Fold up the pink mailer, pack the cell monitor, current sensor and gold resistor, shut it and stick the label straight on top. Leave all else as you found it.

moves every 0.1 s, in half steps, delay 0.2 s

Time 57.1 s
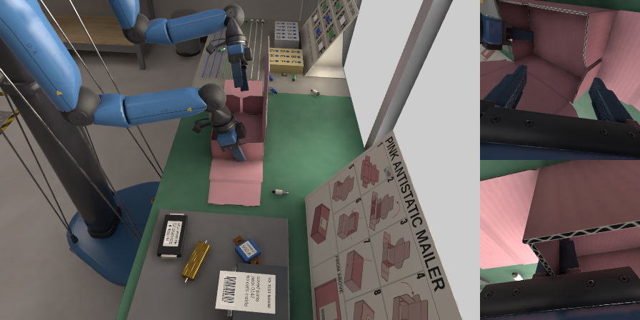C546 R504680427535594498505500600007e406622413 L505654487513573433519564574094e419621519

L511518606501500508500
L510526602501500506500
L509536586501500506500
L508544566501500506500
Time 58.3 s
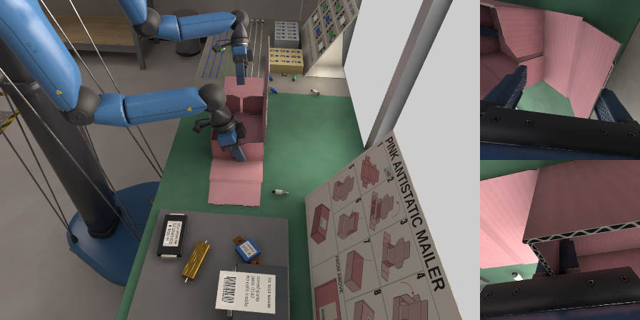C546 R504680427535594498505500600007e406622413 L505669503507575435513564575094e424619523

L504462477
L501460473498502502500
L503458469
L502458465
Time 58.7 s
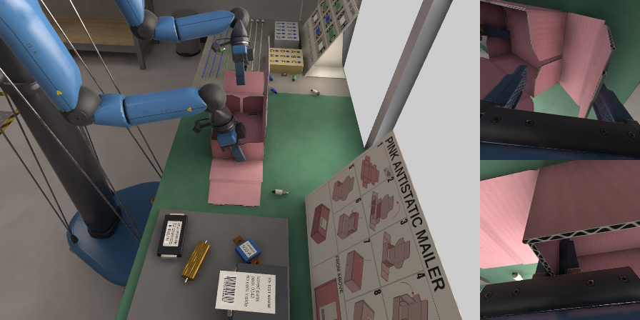C546 R504680427535594498505500600007e406622413 L505661497507575434513564575094e423620522

L504462463
L504470463
L504484477
hold
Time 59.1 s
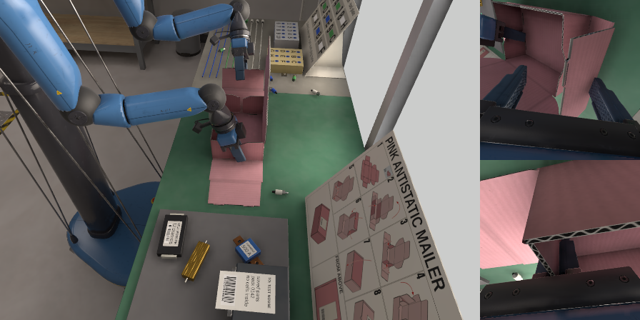C546 R504680427535594498505500600007e406622413 L505652489506575434513565575094e423620520

hold
hold
L508492531500500500500
L507480554502500500500
L507478519505498503500
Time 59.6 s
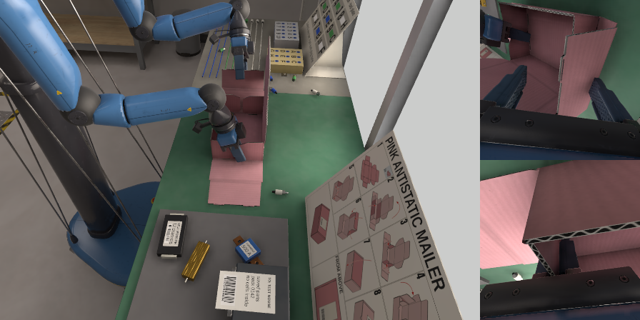C546 R504680427535594498505500600007e406622413 L504652489506575434514565575094e423620521

L505484469505498505500
L503494449505500505500
L502510453505500505500
L504536467505500505500
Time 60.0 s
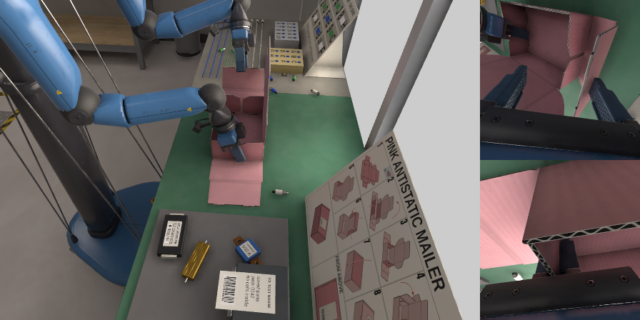C546 R504680427535594498505500600007e406622413 L505647490506577437512563577094e425619520

L504562479
L504584487501500504500
L504594489501500506500
L503590481498500502500
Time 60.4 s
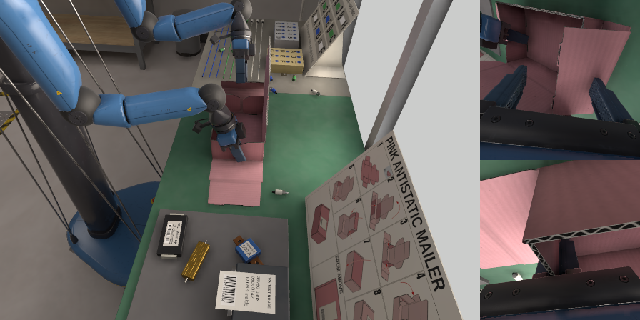C546 R504680427535594498505500600007e406622413 L504656484503579439510560579094e424619518

L500582464
hold
L506506487489500498500
L503480508491500496500
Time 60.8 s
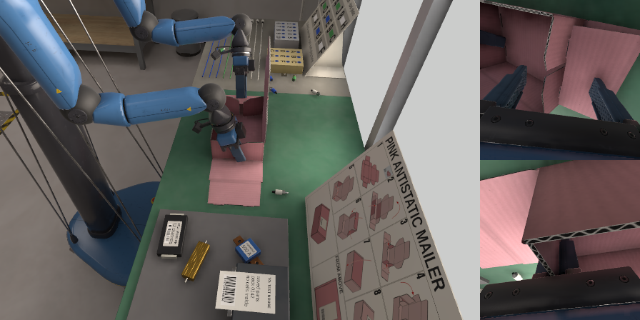C546 R504680427535594498505500600007e406622413 L504670483502582442510557581094e424620517

L504466524493498495500
L508452547493500497500
L510450565495500497500
L509482563495500497500
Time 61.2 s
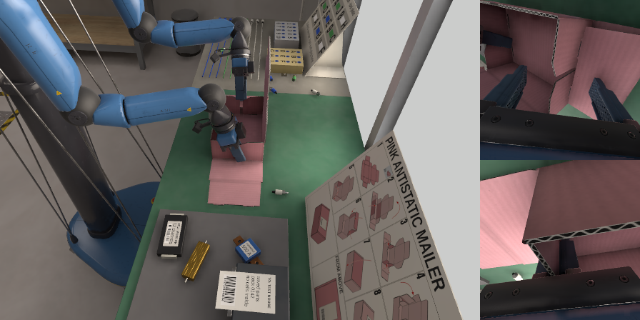C546 R504680427535594498505500600007e406622413 L504664485505578438511561578094e423620519

L509520549
L510536543498500498500
L509534539
L506522523
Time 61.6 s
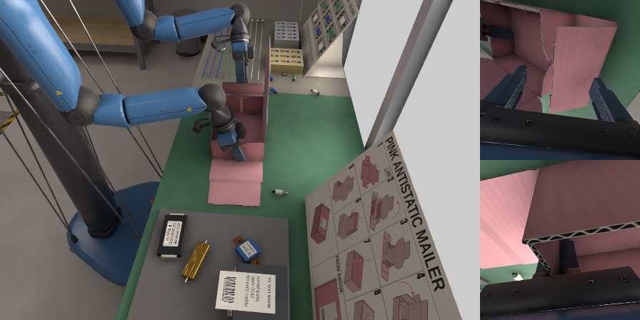C546 R504680427535594498505500600007e406622413 L505662498506576436513563576094e424620522

hold
hold
hold
L503516481498502500500
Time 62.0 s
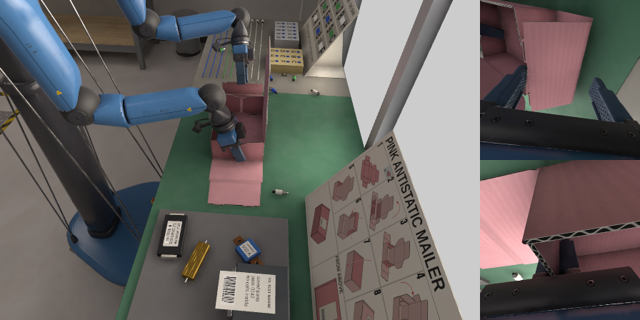C546 R504680427535594498505500600007e406622413 L506665503507576435513564576094e424619523

L502524463496502501500
L501514461498500498500
L503496469
L502482475499500496500
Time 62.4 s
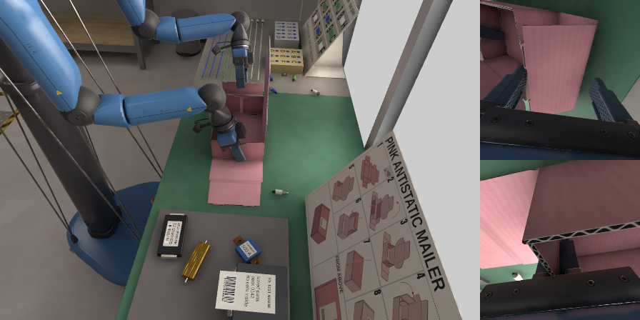C546 R504680427535594498505500600007e406622413 L505668497506575434514565575094e423620522

L502474477499500496500
L503470471497500496500
L504464463497502496500
L502466457499502494500
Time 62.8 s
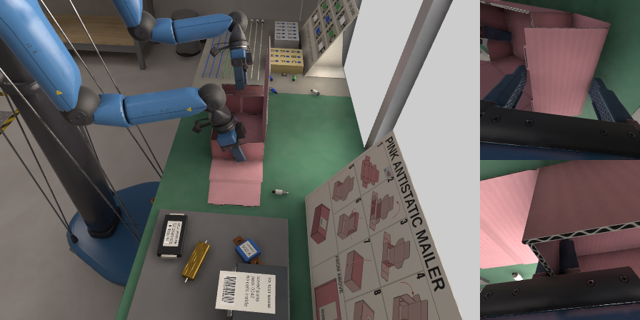C546 R504680427535594498505500600007e406622413 L505663492510575434515564575094e420621520

L502474455499500494500
L502482457497500494500
L505486460497500496500
L505492469500500498500
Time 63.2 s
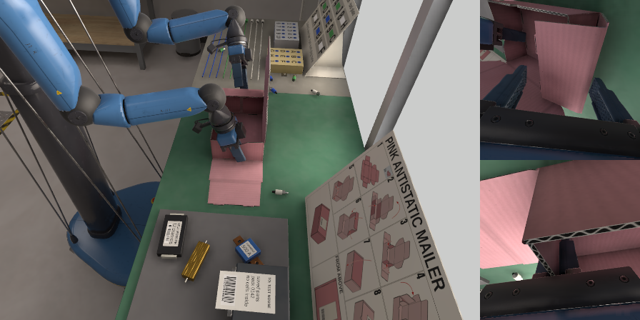C546 R504680427535594498505500600007e406622413 L504656483513574434519563575094e418621518

L504496477500500498500
L504500487
hold
hold
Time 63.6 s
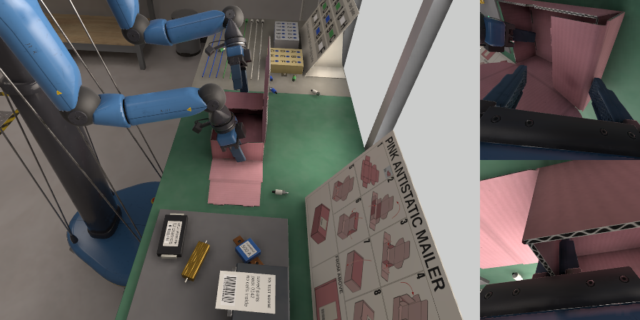C546 R504680427535594498505500600007e406622413 L504654477515574434520563575094e417621517

hold
L510514512501502504464
L514524524503502508500
L511518518
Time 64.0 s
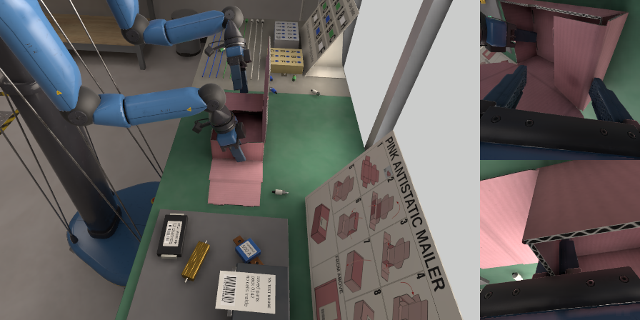C546 R504680427535594498505500600007e406622413 L504655478514574434520563575094e418621518

hold
hold
L506504497502498502500
L507508493514496501500
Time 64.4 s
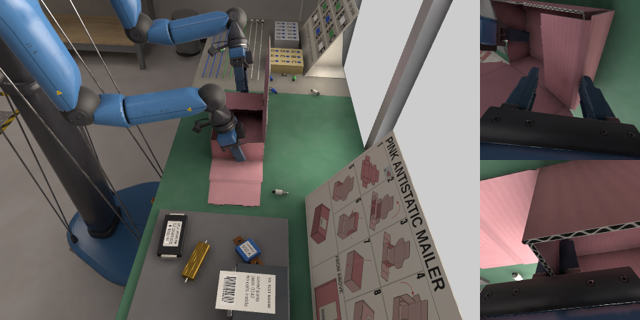C546 R504680427535594498505500600007e406622413 L505657481512575435519563576058e419621518

L506510491528494499500
L506512491532494498500
L506512491532494498500
L507510493530494499500
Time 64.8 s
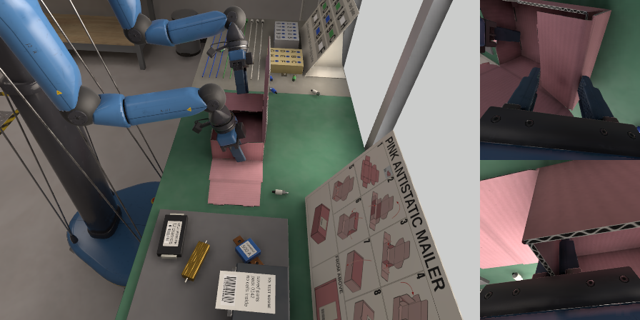C546 R504680427535594498505500600007e406622413 L505658480515585449516549586058e419621516

L507508495530494499500
L505510495528494499500
L505512495526494499500
L506516497524494500500
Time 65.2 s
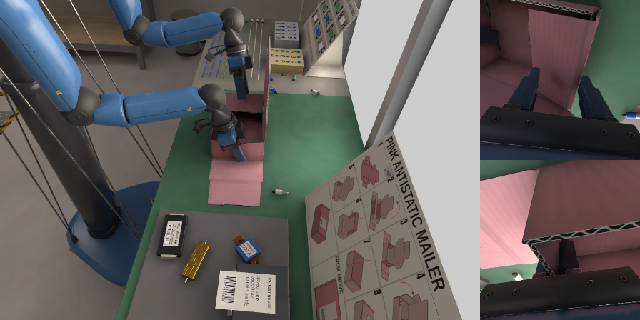C546 R504680427535594498505500600007e406622413 L506660478518594471512527595058e419621513

L504518497522496500500
L504520497520496500500
L504520499518496501500
L504528501516496499500
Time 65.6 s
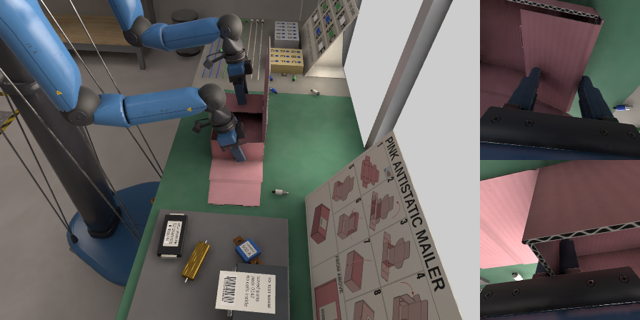C546 R504680427535594498505500600007e406622413 L506663478520597489508510599058e421620510

L505538503514498500500
L504542511509500503500
L504546520501500506500
L504558524497500509500
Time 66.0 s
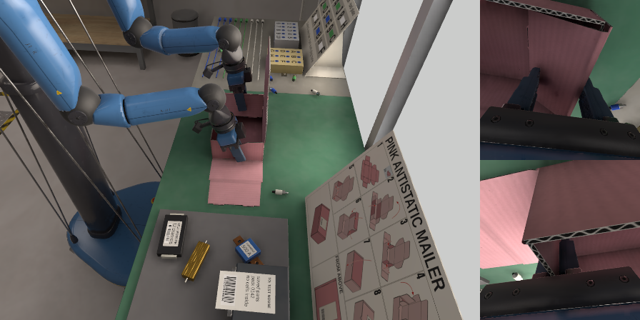C546 R504680427535594498505500600007e406622413 L506667479520598500506499600058e421620509

L506544521499500508500
L505532515501500506500
L504524509501500504500
L503514504
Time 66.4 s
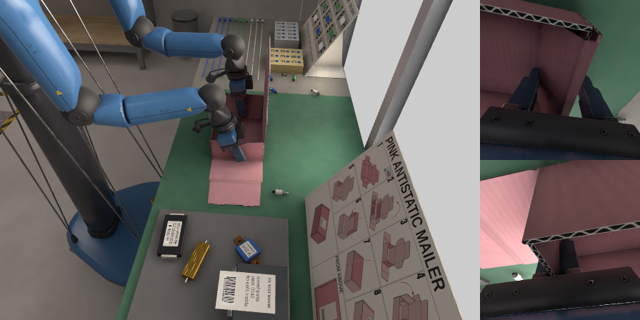C546 R504680427535594498505500600007e406622413 L506677484515599499506500600058e422620510

L504506499500500502500
hold
hold
L504502499500500500460
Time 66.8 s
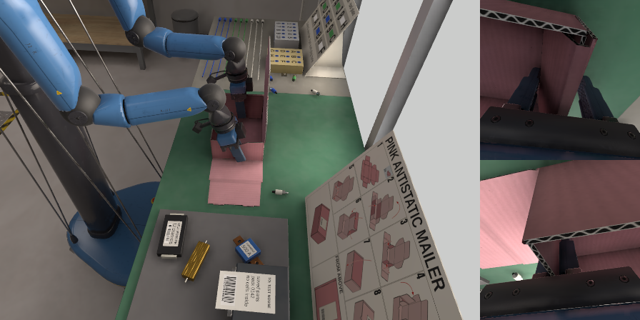C546 R504680427535594498505500600007e406622413 L505679484514599499506500600058e423620510

L504502501500500500460
L504502501500500500460
hold
L506502499500500502461
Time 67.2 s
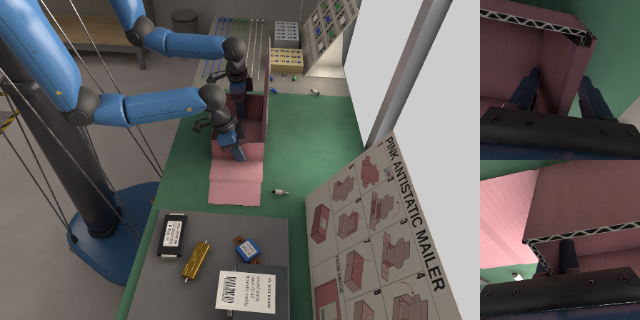C546 R504680427535594498505500600007e406622413 L505679484514599499506500600050e422620510

hold
hold
hold
hold
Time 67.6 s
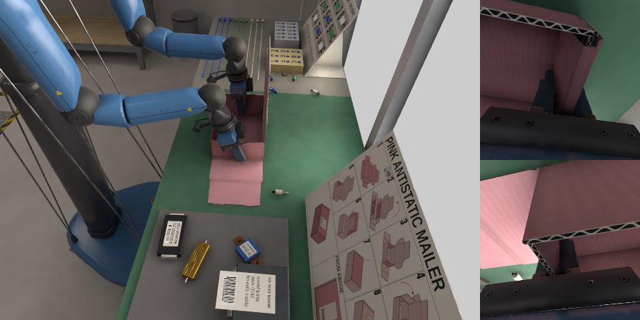C546 R504680427535594499505500600007e406622413 L505679483513599498506501600020e423620510

L505506503502500500500
L505506503502500498500
L507502503502500489493
L511500502500500478500
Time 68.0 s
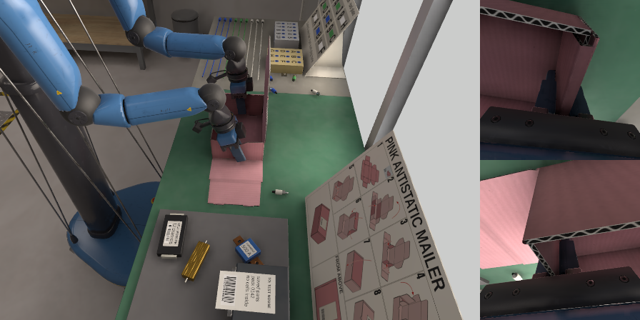C546 R504680427535594499505500600007e406622413 L505678484514599498506501600016e422620510

L510500500499500472500
L510500500497500474500
L506506499497502482500
L504514499
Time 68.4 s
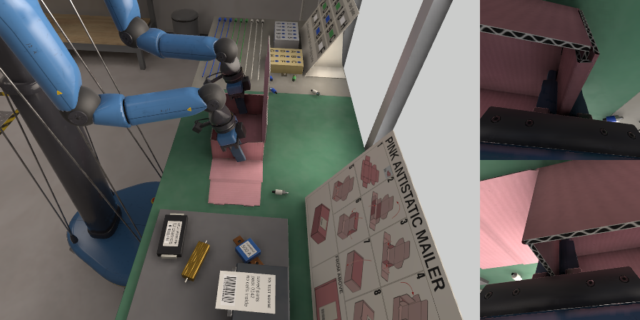C546 R504680427535594499505500600007e406622413 L507678484530595499505500600014e415622512

L502522500
L502530500
L500536500
L500542500
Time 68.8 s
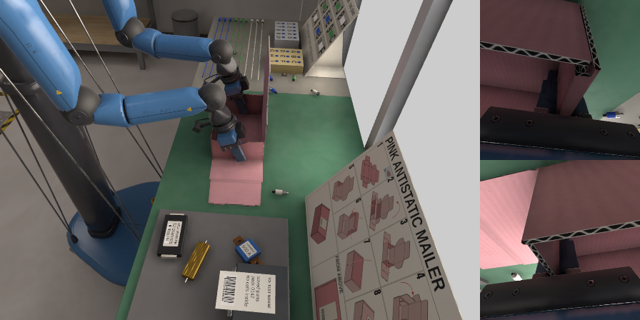C546 R504680427535594499505500600007e406622413 L507678484535594498505500600015e413622513

L500544500
R500526498 L500546500
R500516498
R499508496498502500500
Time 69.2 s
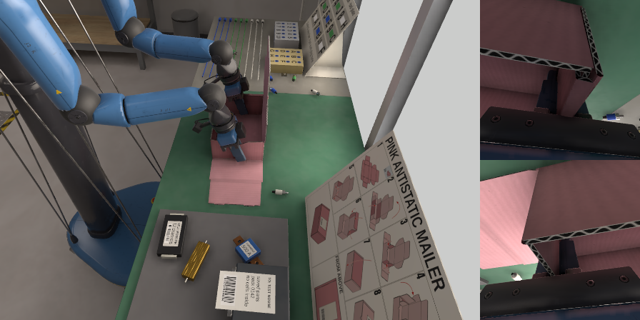C546 R504680427535594499505500600007e407621413 L507679484534594498505500600014e414622512

R499506496 L502544500
hold
hold
hold
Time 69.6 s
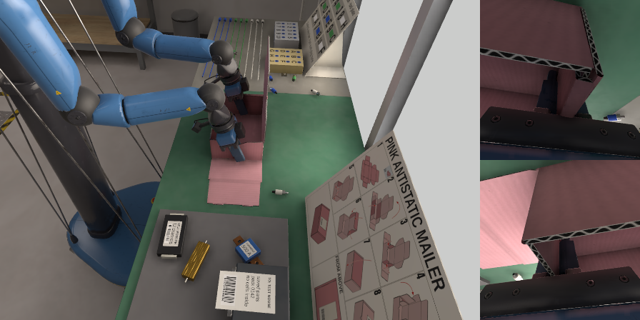C546 R504680427535594498506500600007e406622413 L507679484533594498506500600014e414622512

R502504498498500500540 L500534502500498498490
R500502498498500500540 L498526502
R500500498500500500540 L498524502500500498500
R498492498498500502540
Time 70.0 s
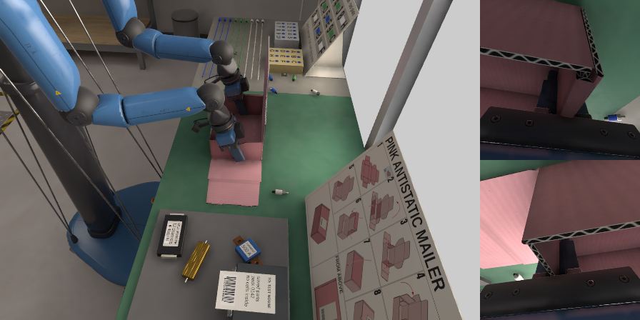C546 R504680427535594498506500600009e405622413 L507679484533594498506500600014e413622513

R496454499499500508540 L498524500
R496414499500500514540
R492402491501500518540
R490410477502500522539
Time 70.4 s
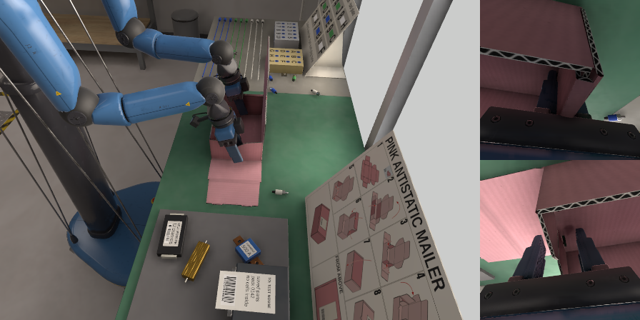C546 R502669426530595498506500600055e407622413 L507679484533594498506500600014e413622513

R493446440500500522500
R499486405500500520500
R499522401504500522500
R498546411506500521500
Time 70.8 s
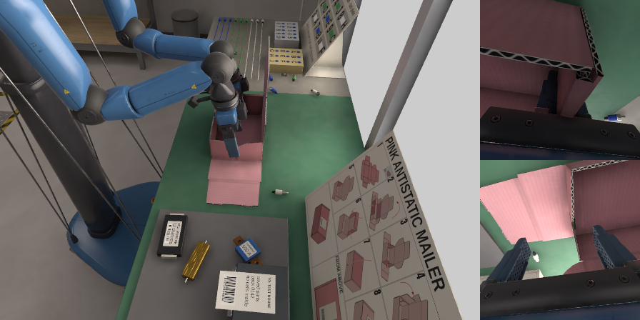C546 R500657414515599499506500600094e414620411 L507679484533594498506500600014e413622513

R498556423505500517500
R499558437505500515500
R501558461
R501554484501500504500
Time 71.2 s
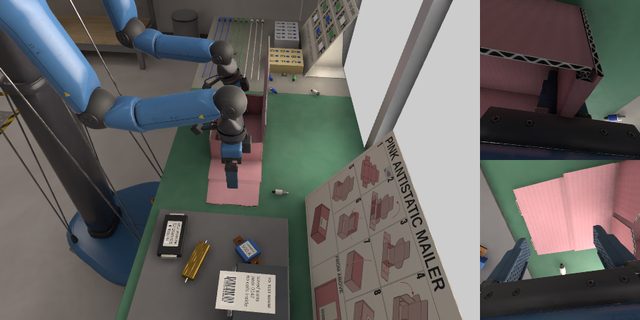C546 R499668397501600504506496600094e420618406 L507679484533594498506500600014e413622513

R501532496
R504510501
hold
hold
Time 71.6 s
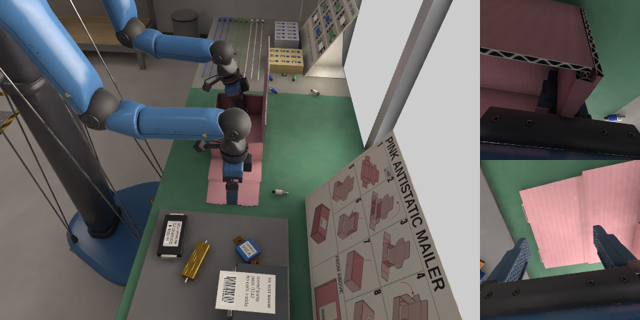C546 R499675395499600505506495600094e421618405 L507679484533594498506500600014e413622513

R502502500
hold
hold
R502502500
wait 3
R502514500500502500500
R500526500500502498500
